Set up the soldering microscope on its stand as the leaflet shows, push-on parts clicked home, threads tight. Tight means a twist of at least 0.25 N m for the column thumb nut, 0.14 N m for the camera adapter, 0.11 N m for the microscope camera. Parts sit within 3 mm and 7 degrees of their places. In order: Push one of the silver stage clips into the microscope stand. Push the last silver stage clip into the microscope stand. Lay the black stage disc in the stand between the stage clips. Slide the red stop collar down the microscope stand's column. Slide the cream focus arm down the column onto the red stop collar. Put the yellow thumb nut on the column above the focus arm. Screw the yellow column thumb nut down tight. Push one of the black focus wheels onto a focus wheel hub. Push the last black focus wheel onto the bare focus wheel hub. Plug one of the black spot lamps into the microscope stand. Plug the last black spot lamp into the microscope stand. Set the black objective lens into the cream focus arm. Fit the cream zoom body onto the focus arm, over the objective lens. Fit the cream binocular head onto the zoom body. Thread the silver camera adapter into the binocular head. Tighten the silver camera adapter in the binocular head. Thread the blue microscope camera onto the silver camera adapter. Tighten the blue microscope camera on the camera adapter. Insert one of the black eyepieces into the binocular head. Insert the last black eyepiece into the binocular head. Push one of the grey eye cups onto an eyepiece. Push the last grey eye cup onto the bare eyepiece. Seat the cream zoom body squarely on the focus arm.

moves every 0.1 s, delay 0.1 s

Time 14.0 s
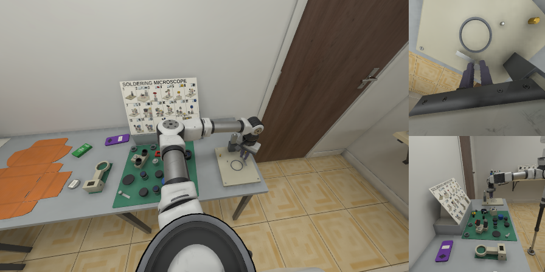C546 R556656363501600500421501561015e472581333

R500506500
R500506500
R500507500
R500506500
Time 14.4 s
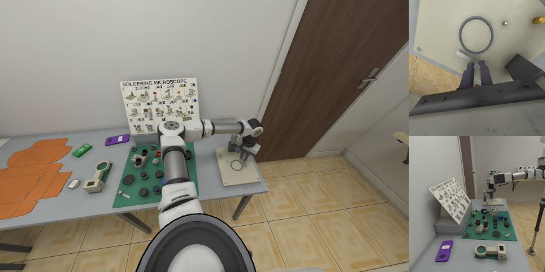C546 R557658363501600500421501561015e472582333

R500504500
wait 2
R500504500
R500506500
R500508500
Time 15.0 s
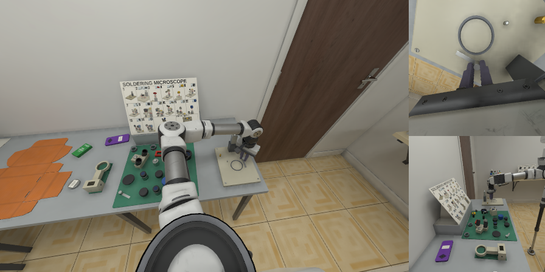C546 R557659363501600500421501561015e472583333

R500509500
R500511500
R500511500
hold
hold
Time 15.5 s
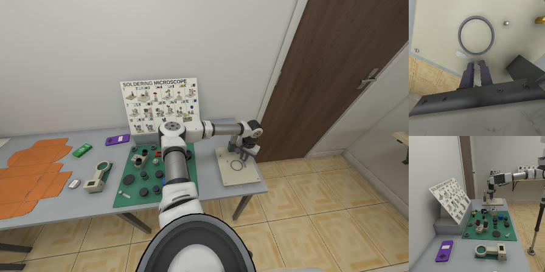C546 R557660363501600500421501561015e472583334

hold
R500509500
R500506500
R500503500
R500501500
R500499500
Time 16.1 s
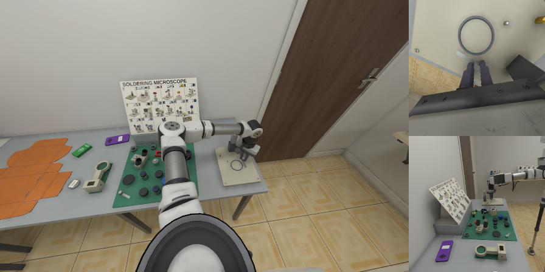C546 R557660363501600500421501561015e472583333

R500498500
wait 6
R500499500500500500512
hold
R500500500
hold
hold
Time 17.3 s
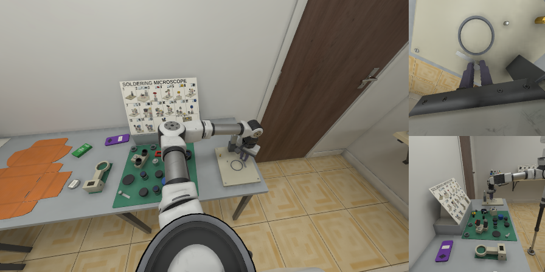C546 R557660363501600500421501561019e472583333

hold
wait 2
R500489500e499498500
R497478499500498500511
R484475495500491500500
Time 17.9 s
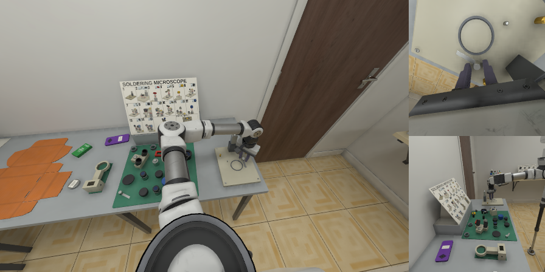C546 R557658363501600500421501561027e472582333

R469479491500482500500
R454487487500474500500
R446492484499469500500
R441495482499466500500
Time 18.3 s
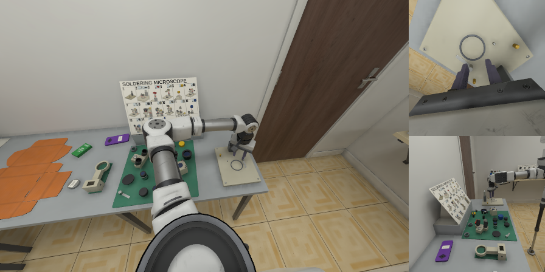C546 R545649360501600501409501541038e460577329

R440495481499465500500e447497464
R439496482499465501500e450498461
R440496482499465501500e454496457
R440496482500466500500e456496452
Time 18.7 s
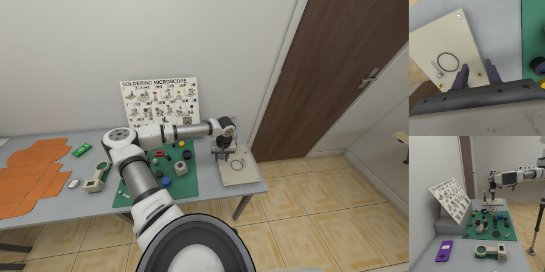C546 R520647352501600500400501492038e437575314

R440495482500466500500
R440495483499465500500
R440496483499465501500
R441495483499466501500
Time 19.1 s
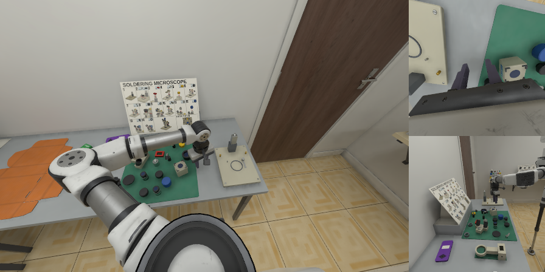C546 R494646345501600501417501444038e420574292

R441495482499466500500e478496442
R440495483500466500500e484498444
R440496483500466501500e488497446
R440495483499465501500
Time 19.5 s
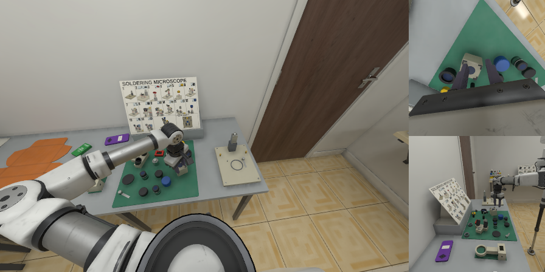C546 R468642338501600501455501411038e410571268

R441496482499465500500
R440495483500465500500
R440495483500466500500
R440495483500466501500
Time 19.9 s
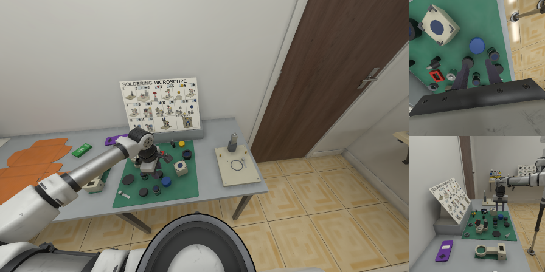C546 R443641330501600501505501400038e408569247

R440496483500466501500e503500468
R441497484500466500500
R444499484500468500500
R451505486499472501500
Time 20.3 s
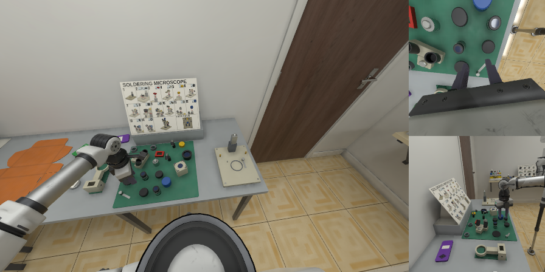C546 R417640323501600501552501415038e409570233

R460512489499477501500
R474523493500485500500
R487532496500492500500
R496532499
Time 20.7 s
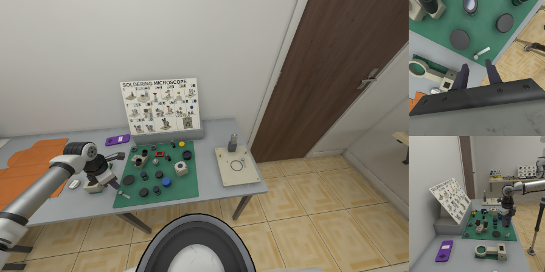C546 R400645318501600501578500437038e410572228

R499526500
R500515500
hold
hold
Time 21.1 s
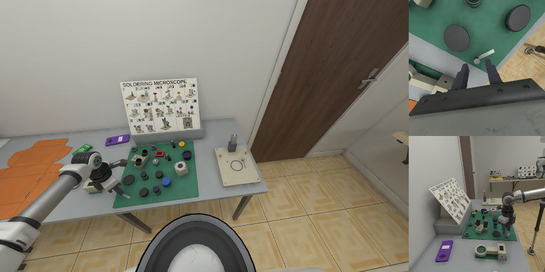C546 R399656317500600500579500439038e409577229

hold
R499507499
R497514498
R497516498
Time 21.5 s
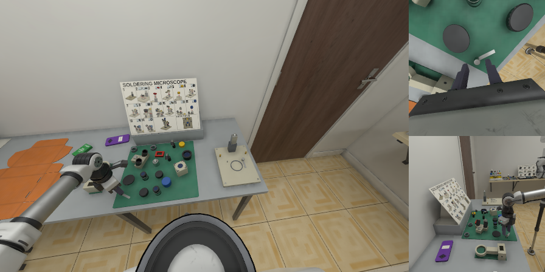C546 R399658317500600500579500439038e409578229

R499514499
R500513500
R500512500
R500508500
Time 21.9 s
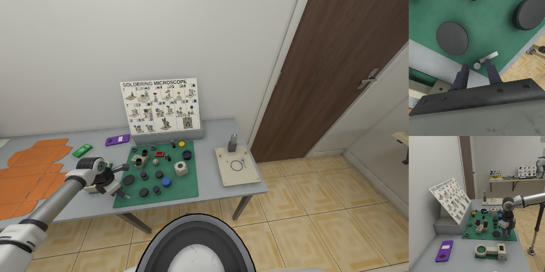C546 R398664317500600500579500439038e409581230

hold
hold
R500500500501500500462
hold
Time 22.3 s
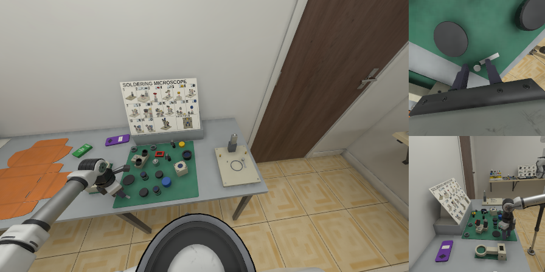C546 R398665317500600500579500439038e409582230

hold
R500499500
hold
hold
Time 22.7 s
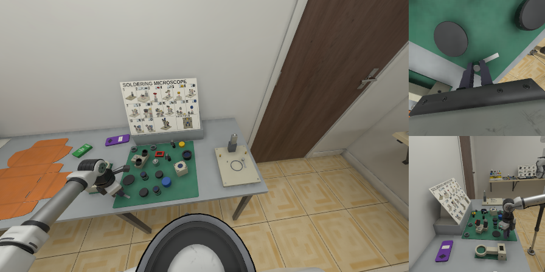C546 R398665317500600501579500439015e410582229

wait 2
R500490500
R500478500e500492497
R500464500
R504457501499501500500
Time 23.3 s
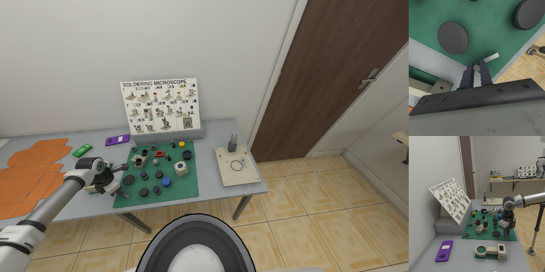C546 R398660317500600501579501439014e410580229

R518456505499504500500
R536463511500508500500
R549477516500511500500
R556489518499513500500
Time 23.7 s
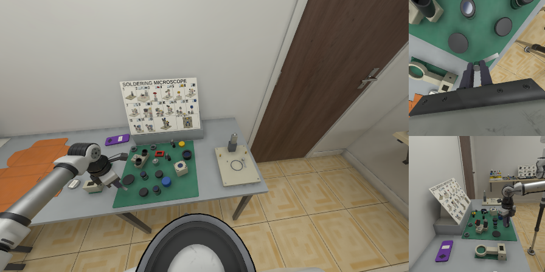C546 R406643319500600501576501435014e410570229

R558498518499513499500
R559501518500513499500
R559502518500513499500e497504533
R559502519500513500500e498504538
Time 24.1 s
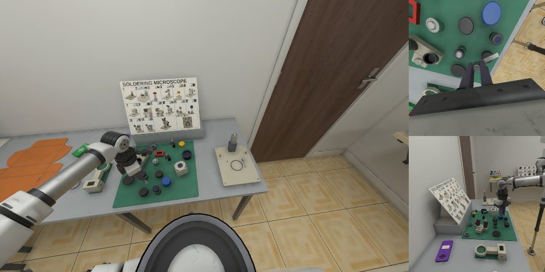C546 R430640327500600500562500422014e408568239

R559502519500513500500e500505543
R559501519500513499500
R558501519500513499500
R558502519500513500500
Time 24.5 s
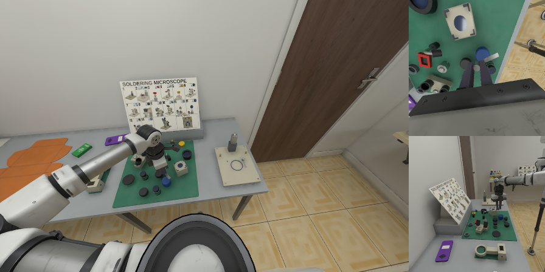C546 R455641335500600500546500411014e409569258

R558502519501513500500
R559501518501513499500
R559501518500513499500
R558501519500513499500
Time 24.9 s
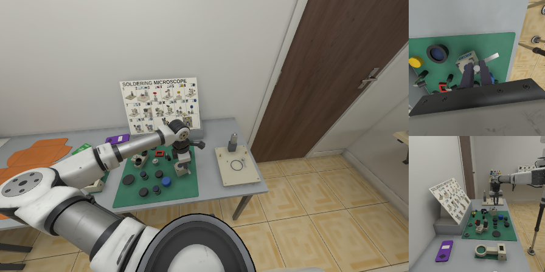C546 R480641343500600500528500404014e414570281

R558502520500513500500e531507553
R558502519500513500500
R559502519501513500500
R558501519501513499500
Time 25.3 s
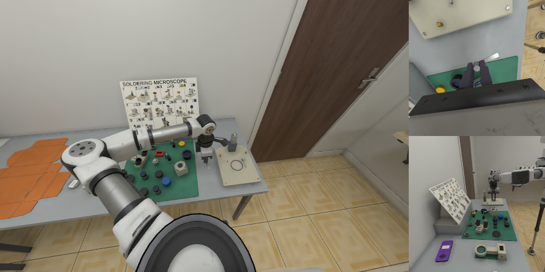C546 R505642351501600499509499400014e428572304

R555503518500512499500
R548507516500511499500
R535517512501508499500
R522525507501505500500
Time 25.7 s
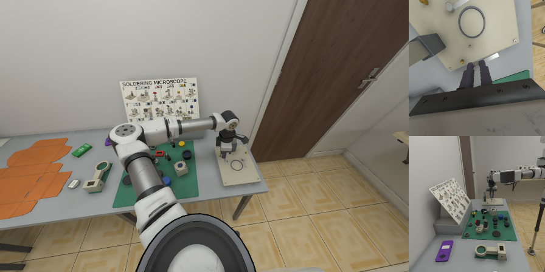C546 R528644358501600499491499400014e446574321

R510527503
R503523501
R499514500
hold
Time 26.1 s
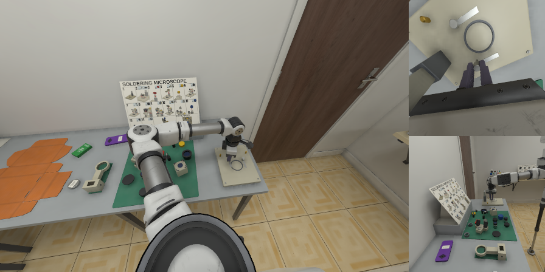C546 R534654360501600500487500401014e452580324

hold
hold
R499502501
R499504501
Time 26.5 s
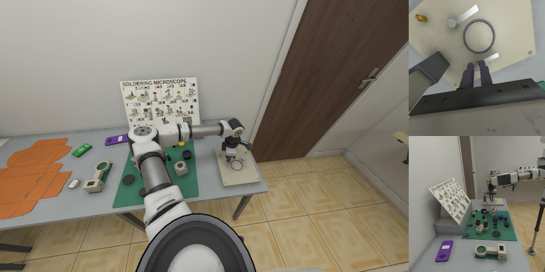C546 R534655360501600500487500401014e452580324

R499505500
R499505500
R499506500
R500506500
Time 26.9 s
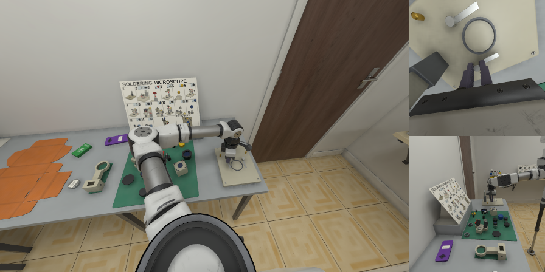C546 R534658360501600500487500401014e452581324

R500506500
R500505500
R500503500
hold
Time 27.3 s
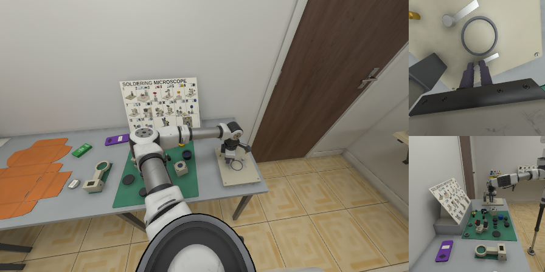C546 R534660360501600500487500401014e452582324

hold
R500502500
R500504500
R500506500
R500508500
R500510500
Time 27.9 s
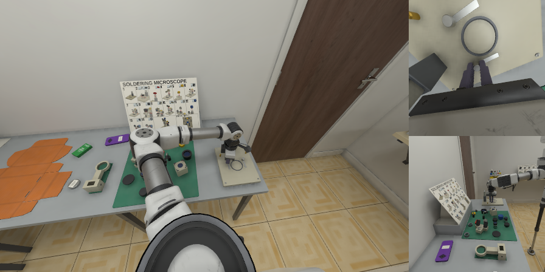C546 R534660360501600500487500401014e452583325

R500511500
R500511500
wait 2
R500508500
R500506500
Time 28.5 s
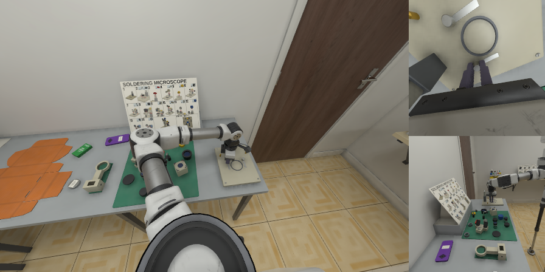C546 R534661361501600500487501401014e452583325

R500503500
R500501500
R500499500e499503499
R500498500
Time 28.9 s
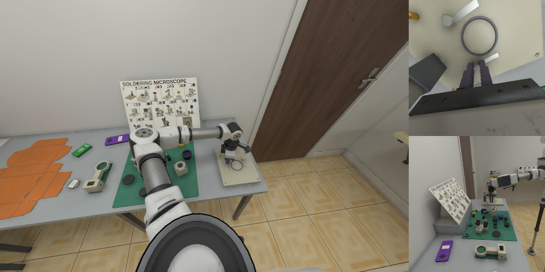C546 R534660360501600500487500401014e452582324

hold
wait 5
R500499500500500500512
hold
hold
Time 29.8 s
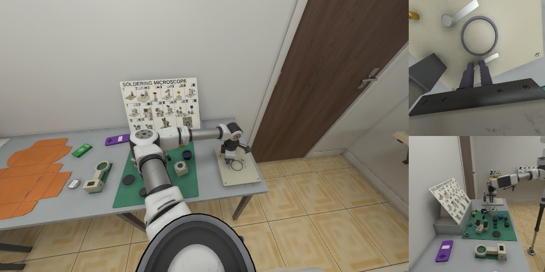C546 R534661360501600500487501401014e452584324

R500500500
hold
hold
hold
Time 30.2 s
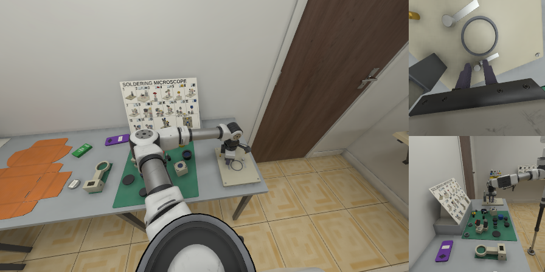C546 R534661360501600500487500401026e452584324

R500489500
R498478500500500500540
R489469498500498500540
R477468494500496500540
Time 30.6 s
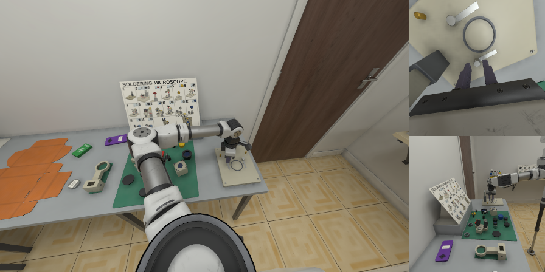C546 R533655360501600500487500401026e451581324

R459476492500494500540
R445487489500492500540
R439494487499491500530
R439495487499490500500
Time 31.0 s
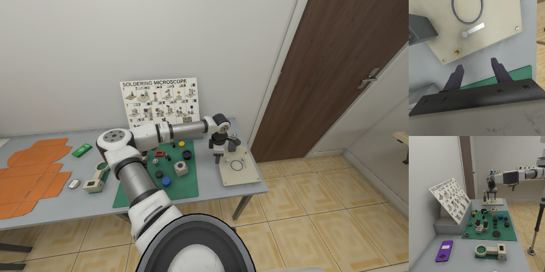C546 R514646356501600501497501400066e438575314

R439496487500490500500e461497452
R438496487500491501500e466498451
R438496487499491501500
R439496488499490500500
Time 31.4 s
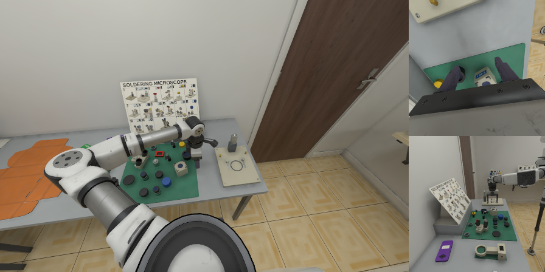C546 R488644351501600501511501401078e421573294

R439494488500490500500
R439495487500491501500
R438495488500491501500
R438495488500490500500
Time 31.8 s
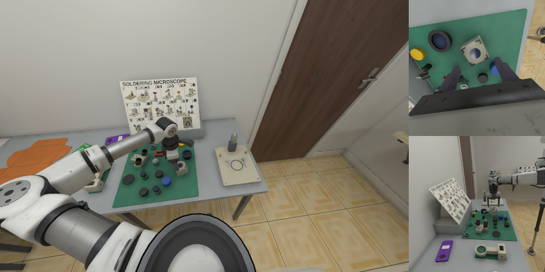C546 R462641346501600501524501403078e412570273

R438495488500490500500
R438495488499491501500
R438495488499491501500e497500469
R439496488500491500500
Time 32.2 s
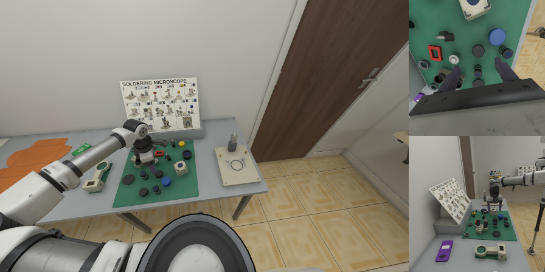C546 R435639341500600500538500407078e408568256

R440497488500490500500
R442498488500491501500
R449505490500492501500
R459513492500494501500
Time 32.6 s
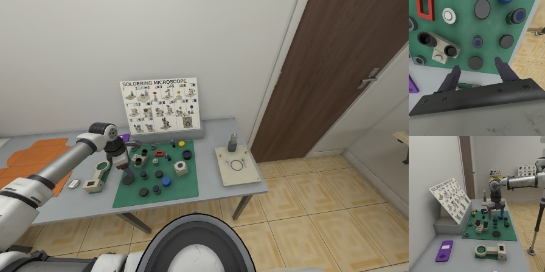C546 R410638335500600501550500413078e408568245

R474524495500496500500
R487532498
R496532500
R499525500500500501500
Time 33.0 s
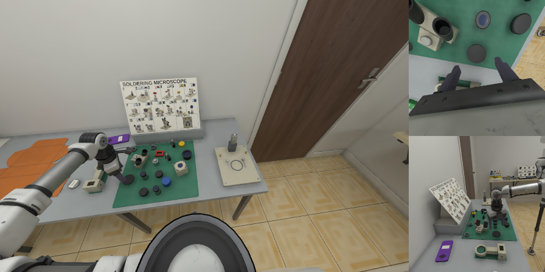C546 R401649333501600500554500416078e408573244

R500514500
hold
hold
hold
R501506501
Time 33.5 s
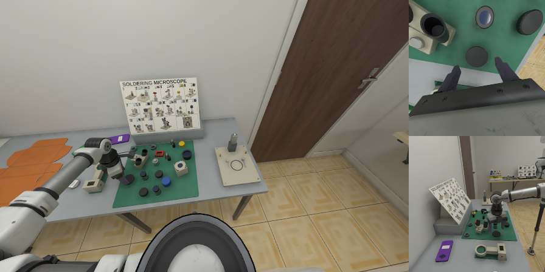C546 R401654333500600500554500416078e408577244

R502513501
R502516501
R501514500
R501513500
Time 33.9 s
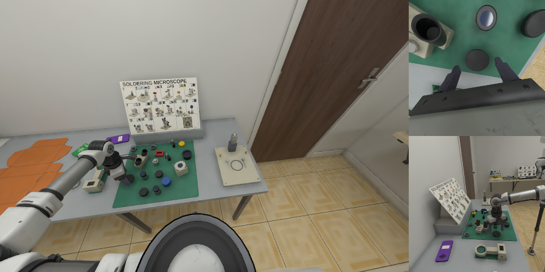C546 R401659334500600500554500416078e408579245

R501512500
hold
R500502500
R500500500
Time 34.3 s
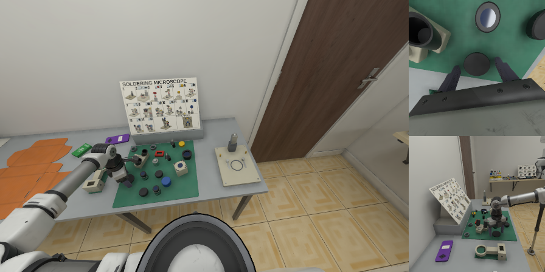C546 R401663334500600501554500416078e408581246

R500500500500500500460
R500500500500500500460
R500500500500500500460
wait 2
R500500500500500500460
R500500500500500500490
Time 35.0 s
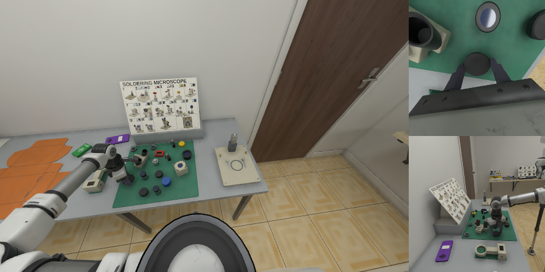C546 R401663334500600501554501416057e408581246

R500500500500500500490
R500500500500500500490
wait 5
R500490500
R500477500
R501464500
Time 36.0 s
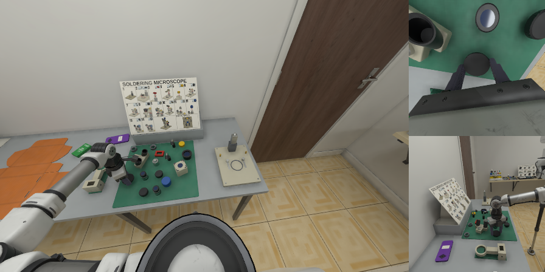C546 R401660334500600501554501416056e408580245

R506457501500502500500
R523460503500510500500e500483498
R542468506500517500500
R555482508500522500500
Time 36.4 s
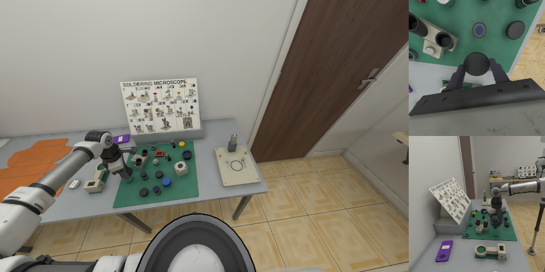C546 R408645335500600501546501411056e408574244

R560493508499524500500
R561499509499525499500
R562501509500525499500
R562502508500524499500
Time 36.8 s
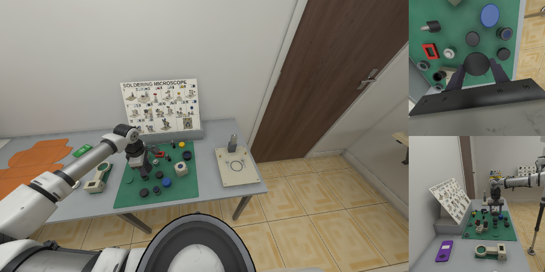C546 R433642338500600500513500401056e408571250

R562502508500524500500
R562502509500525500500
R562501509500525500500
R561501509500525499500e512506544
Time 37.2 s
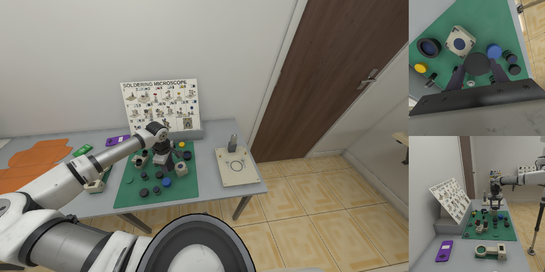C546 R460643342499600501476500403056e410571265

R561501509500525499500e516507547
R561502509500525499500e519506548
R562501509500524500500e525503552
R562502509500524500500
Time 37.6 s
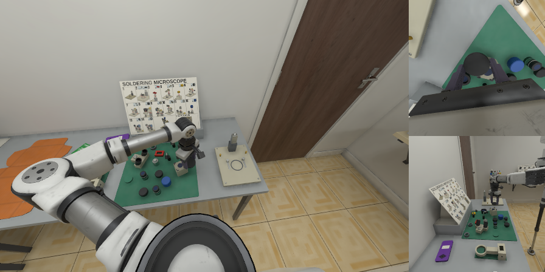C546 R486641346500600500443500418056e416570284

R561501509500525500500
R561501509500525499500
R561501509501525499500
R562502509501525500500
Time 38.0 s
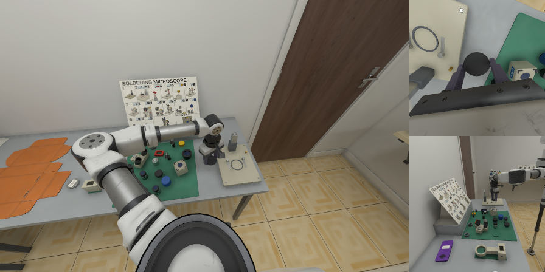C546 R512641350500600500418500443056e430571306

R561502509500524500500
R558504509500523500500
R551507508501520499500
R537516506501515499500
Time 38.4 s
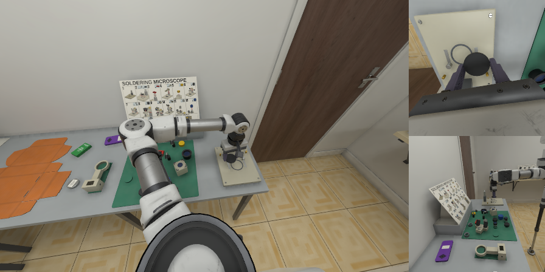C546 R537643353500600500403500475056e450572323

R523525503500509499500
R511527502500504500500
R504523501
R500513500
